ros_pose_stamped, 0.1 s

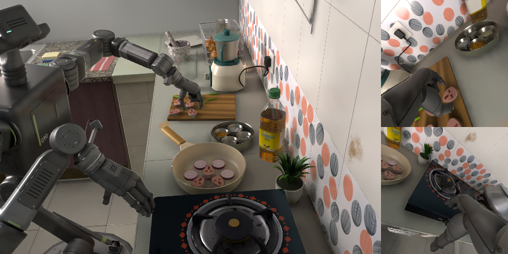R 433 -244 985, 0 0 -100, 100 0 0, 96, tips 15 -12 123, 21 106 124, 4 106 125, -13 107 122, -28 104 102. L 443 463 853, 0 0 -100, -97 -24 0, 32, tips 15 -14 125, 15 -79 126, 6 -43 74, -9 -40 66, -22 -39 59. Base. Camera 763 -859 1631, -21 81 -54, 98 20 -7
right_pose: {position: {x: 0.4330, y: -0.2436, z: 0.9852}, orientation: {x: -0.707, y: -0.707, z: 0.001, w: 0.001}}
right_gripper: {position: 0.0960}
right_thumb: {thumb_x: 0.0149, thumb_y: -0.0120, thumb_z: 0.1231}
right_index: {index_x: 0.0211, index_y: 0.1056, index_z: 0.1242}
right_middle: {middle_x: 0.0039, middle_y: 0.1063, middle_z: 0.1253}
right_ring: {ring_x: -0.0126, ring_y: 0.1067, ring_z: 0.1216}
right_little: {little_x: -0.0282, little_y: 0.1043, little_z: 0.1022}
left_pose: {position: {x: 0.4426, y: 0.4626, z: 0.8526}, orientation: {x: 0.788, y: -0.616, z: 0.002, w: 0.000}}
left_gripper: {position: 0.0324}
left_thumb: {thumb_x: 0.0146, thumb_y: -0.0140, thumb_z: 0.1247}
left_index: {index_x: 0.0146, index_y: -0.0794, index_z: 0.1257}
left_middle: {middle_x: 0.0061, middle_y: -0.0433, middle_z: 0.0743}
left_ring: {ring_x: -0.0095, ring_y: -0.0404, ring_z: 0.0656}
left_little: {little_x: -0.0215, little_y: -0.0395, little_z: 0.0593}
base: {forward: 0.0000, left: 0.0000, turn_left: 0.000}

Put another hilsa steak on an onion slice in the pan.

right_pose: {position: {x: 0.4332, y: -0.2439, z: 0.9851}, orientation: {x: -0.707, y: -0.707, z: 0.001, w: 0.001}}
left_pose: {position: {x: 0.4425, y: 0.4634, z: 0.8502}, orientation: {x: 0.788, y: -0.616, z: 0.001, w: 0.000}}
left_thumb: {thumb_x: 0.0147, thumb_y: -0.0139, thumb_z: 0.1247}
left_index: {index_x: 0.0147, index_y: -0.0799, index_z: 0.1257}
left_middle: {middle_x: 0.0061, middle_y: -0.0435, middle_z: 0.0737}
left_ring: {ring_x: -0.0095, ring_y: -0.0405, ring_z: 0.0652}
left_little: {little_x: -0.0213, little_y: -0.0395, little_z: 0.0589}
base: {forward: 0.0000, left: 0.0001, turn_left: 0.000}
